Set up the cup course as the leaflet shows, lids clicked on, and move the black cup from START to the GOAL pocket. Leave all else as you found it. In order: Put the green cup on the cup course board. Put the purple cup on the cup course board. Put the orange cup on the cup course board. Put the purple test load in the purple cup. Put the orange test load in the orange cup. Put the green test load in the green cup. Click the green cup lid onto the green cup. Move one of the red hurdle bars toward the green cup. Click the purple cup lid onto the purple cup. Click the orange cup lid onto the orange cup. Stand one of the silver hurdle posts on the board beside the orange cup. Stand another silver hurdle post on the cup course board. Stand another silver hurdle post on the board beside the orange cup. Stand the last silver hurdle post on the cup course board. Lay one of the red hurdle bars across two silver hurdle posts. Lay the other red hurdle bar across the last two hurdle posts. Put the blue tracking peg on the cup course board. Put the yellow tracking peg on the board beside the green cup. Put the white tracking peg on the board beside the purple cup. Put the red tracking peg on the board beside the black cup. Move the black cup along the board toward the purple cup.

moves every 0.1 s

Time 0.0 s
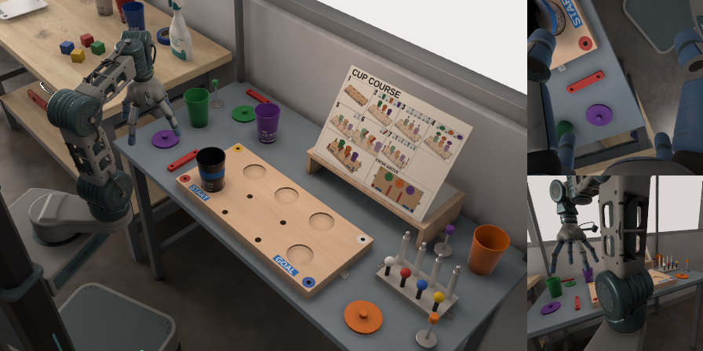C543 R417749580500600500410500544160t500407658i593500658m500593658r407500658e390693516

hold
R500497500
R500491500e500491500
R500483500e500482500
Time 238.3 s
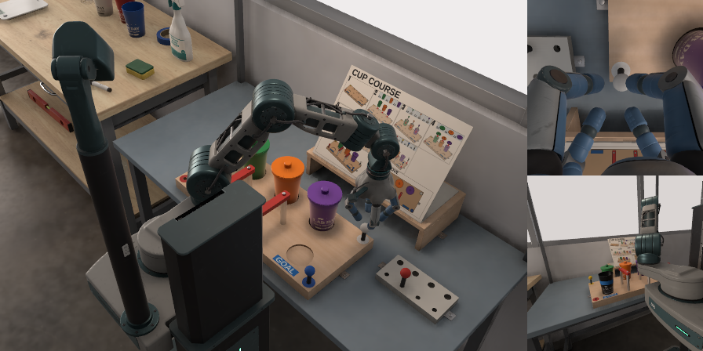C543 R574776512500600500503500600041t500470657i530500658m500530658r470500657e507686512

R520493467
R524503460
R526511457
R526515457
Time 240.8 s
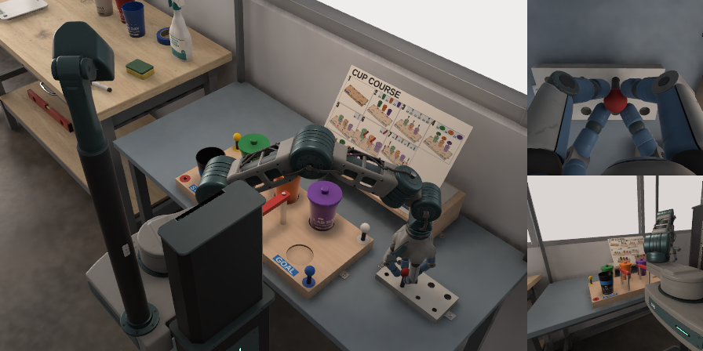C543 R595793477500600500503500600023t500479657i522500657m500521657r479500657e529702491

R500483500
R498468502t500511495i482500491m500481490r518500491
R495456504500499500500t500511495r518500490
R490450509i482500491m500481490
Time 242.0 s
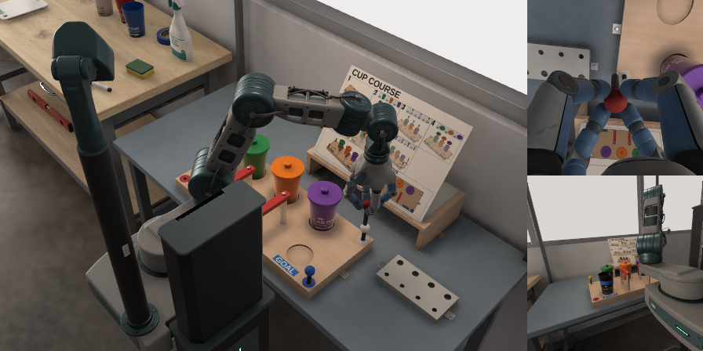C543 R566754503501600500493500600022t500480656i521500656m500521657r480500656e496678508

R456492535500495501500
R455494535500496501500
R455495534500496501500
R455495533500495501500
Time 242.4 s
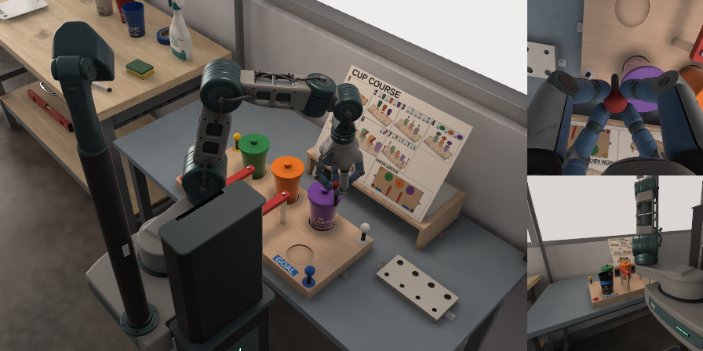C543 R547751518501600500486500599022t500480656i521500656m500521657r480500656e478674515

R455495532500495501500
R454495532500496501500
R454495532500496501500
R454495531500496501500
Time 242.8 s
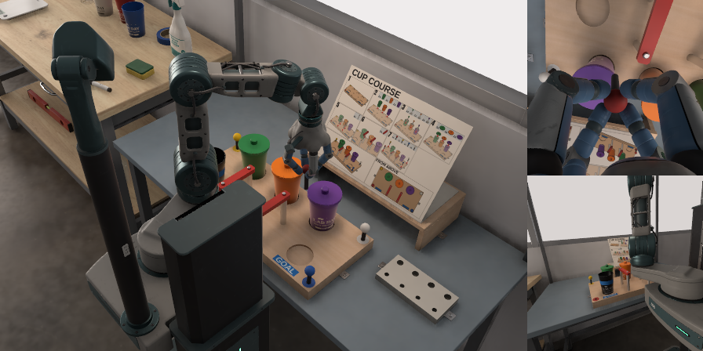C543 R528749532501600500480500598022t500480656i521500656m500521657r480500656e459672519

R453495530500495501500
R453495530500495501500
R453494529500495500500
R453494529500496501500m501480490
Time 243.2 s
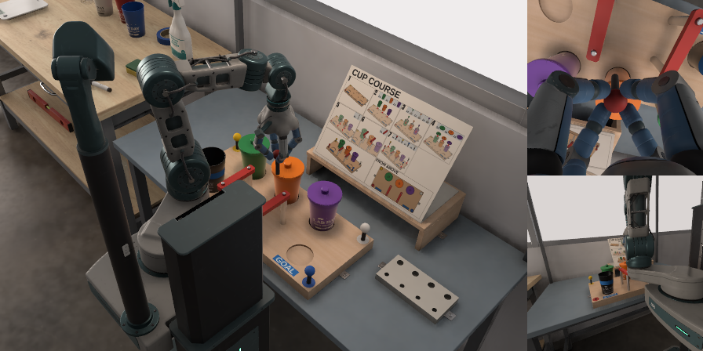C543 R508747545501600500473500596022t500480656i521500656m500521657r480500656e443673519

R452495528500496501500
R452495528500495501500
R451495527500495501500
R451495526500495501500
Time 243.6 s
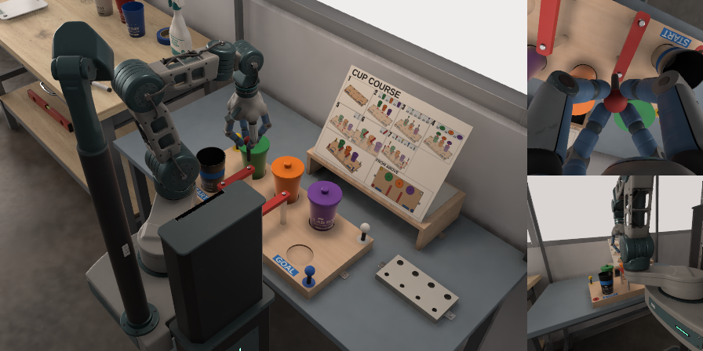C543 R487745557500600499467501594022t500480656i521500656m500521657r480500656e430674515

R451495526501496500500
R451497525501496500500
R450500524500495501500
R451504524500495501500
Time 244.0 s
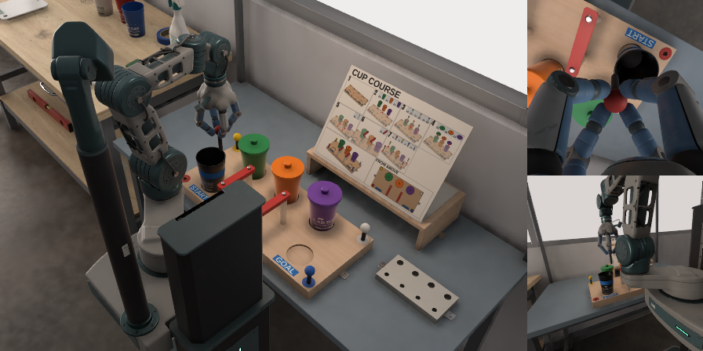C543 R466744567501600499461501592022t500480656i521500656m500521657r480500656e423674511

R451509524500496501500
R452516522501496501500
R456524520501496501500
R462533517501496501500m501480489r518500491
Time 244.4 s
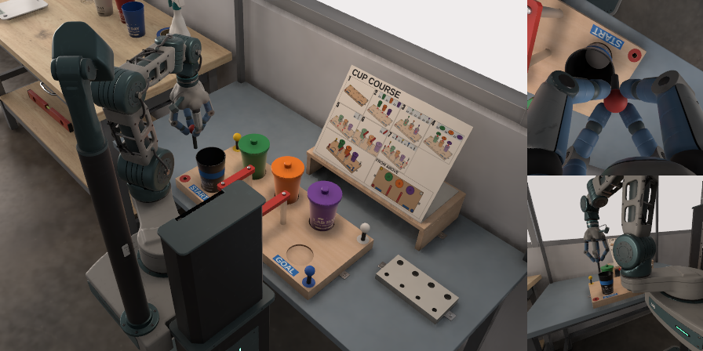C543 R447752577500600499456501590022t500480656i521500656m500520657r480500656e421673511

R468541515501497500500
R476547511501498500500
R485551506
R493545503501499501500
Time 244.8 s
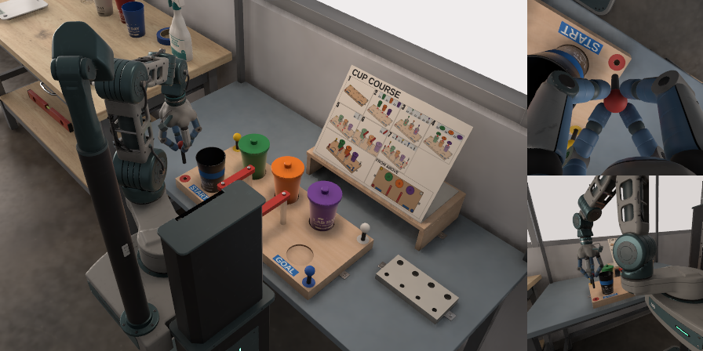C543 R438772581500600499453501588022t500480656i521500656m500520657r480500657e421672518

R498534501
R500520500
R501509500
R501502500500500500500
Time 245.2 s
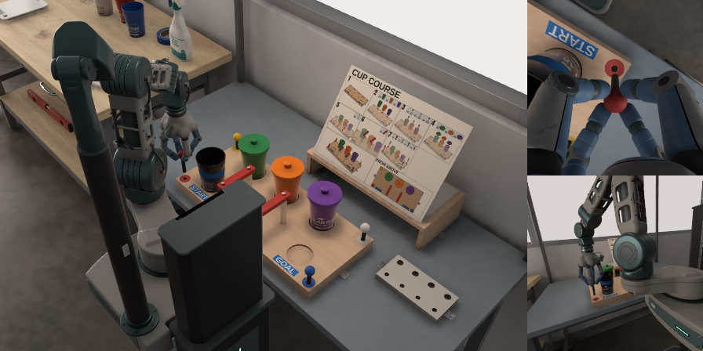C543 R437780581500600500453500588022t500480656i521500656m500520657r480500657e422672524

hold
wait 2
R501502499
R500505498
R500506498
